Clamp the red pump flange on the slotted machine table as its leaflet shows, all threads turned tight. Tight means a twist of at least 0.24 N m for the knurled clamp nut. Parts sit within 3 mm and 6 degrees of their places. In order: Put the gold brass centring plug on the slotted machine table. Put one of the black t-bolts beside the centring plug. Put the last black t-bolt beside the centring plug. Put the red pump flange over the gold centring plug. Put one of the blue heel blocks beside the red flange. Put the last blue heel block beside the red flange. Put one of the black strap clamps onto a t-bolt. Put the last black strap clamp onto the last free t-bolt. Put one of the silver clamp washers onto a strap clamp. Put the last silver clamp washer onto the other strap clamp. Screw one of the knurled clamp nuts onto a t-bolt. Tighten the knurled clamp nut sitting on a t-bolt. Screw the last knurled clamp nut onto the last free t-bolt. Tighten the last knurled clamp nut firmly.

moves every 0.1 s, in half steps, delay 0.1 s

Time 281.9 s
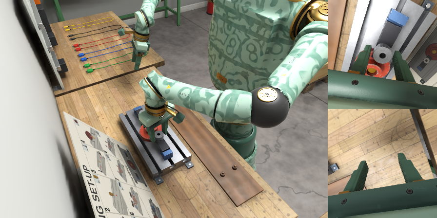C544 R466643475471595491471500596059e496584551 L496652376500600500429500429042e559586341

L500500500500388500500
L503498499500388500500
L502498501500386500500
L502498501500386500500
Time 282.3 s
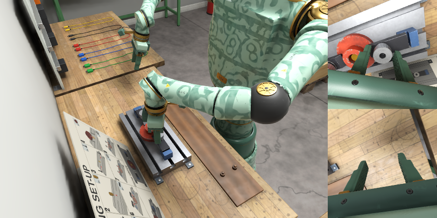C544 R466643475471595491471500596059e496584551 L496652376500600500503500400042e558583340

L500500500500388500500
L500498500502388501500
L502500501502386501500
L503498499500398500500
